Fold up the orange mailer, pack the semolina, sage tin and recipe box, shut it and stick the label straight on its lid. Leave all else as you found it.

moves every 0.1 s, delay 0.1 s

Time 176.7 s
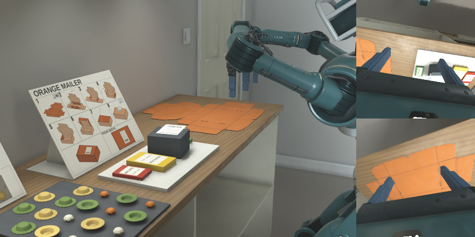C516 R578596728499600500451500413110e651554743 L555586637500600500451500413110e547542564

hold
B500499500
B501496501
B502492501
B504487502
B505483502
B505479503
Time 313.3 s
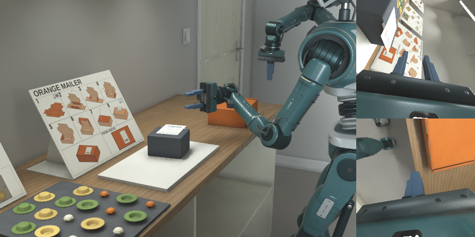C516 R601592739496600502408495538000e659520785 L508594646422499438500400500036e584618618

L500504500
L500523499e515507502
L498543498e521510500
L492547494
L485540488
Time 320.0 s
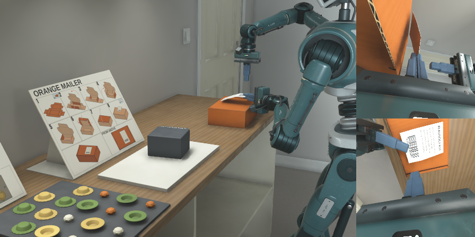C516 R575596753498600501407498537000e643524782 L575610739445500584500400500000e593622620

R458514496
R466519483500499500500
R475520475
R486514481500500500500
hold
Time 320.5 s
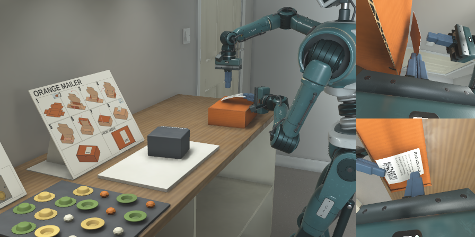C516 R555604747500600500407500537000e623529774 L575610739445500584500400500000e593622620

hold
hold
L500502497
L499505495
L500507496
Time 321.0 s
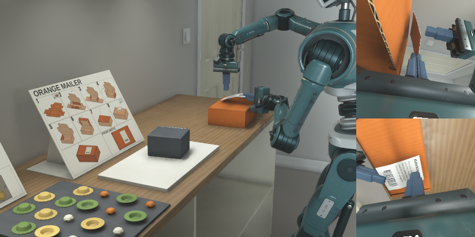C516 R554605746500600500407500537000e621530773 L575610739445500584500400500000e593622619

L501508498
L501509500
L501508500
L501505500
hold
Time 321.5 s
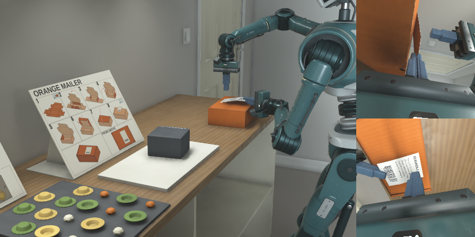C516 R554605746500600500407500537000e621530773 L575614738445500584500400500000e594623618

hold
R503522498e496506499
R505541496
R505539497
R501523500
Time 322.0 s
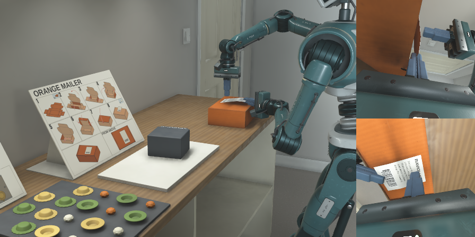C516 R555614745500600500407500537000e620533772 L575614738445500584500400500000e594623618

R500510501
L501500500500500500513
R500509501 L501498500
L501496500
L500499500
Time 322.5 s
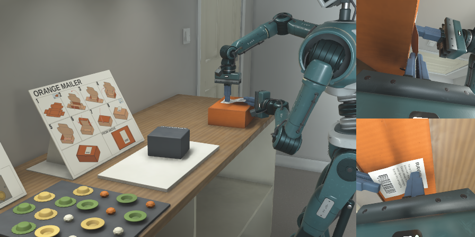C516 R556618745499600500407499537000e620535773 L575613738445499584500400499012e594622618

L501501499
L505500491
L510500482
L513499478e503502480
R501507500 L512498479
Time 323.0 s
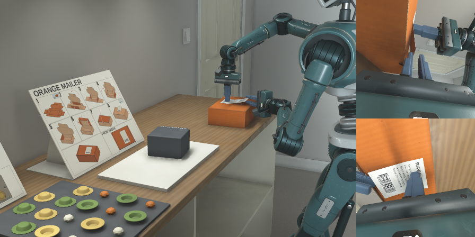C516 R556618745499600500407499537000e620535773 L578613734445500584500400500013e595623615

R504499499 L509494484
R509491497 L506491490500500500515
R519493492 L503492495
R525501489
R518510493 L500499500
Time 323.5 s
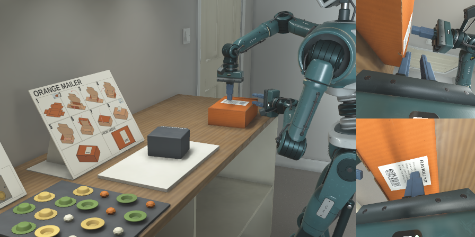C516 R561616742500600500407500537000e624532775 L583609726446500584500400500029e596624608

R507514498
R501510500
hold
hold
hold
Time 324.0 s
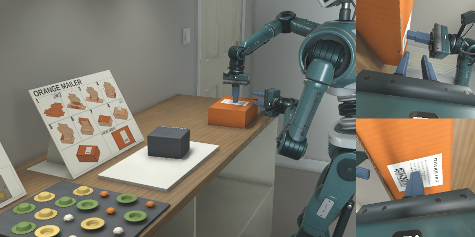C516 R564618741499600501407499537000e624533776 L583609726446500584500400500029e596623609

hold
R501507499
R504499498
R509491496
R519493492e509490503
R525501489
R518510492
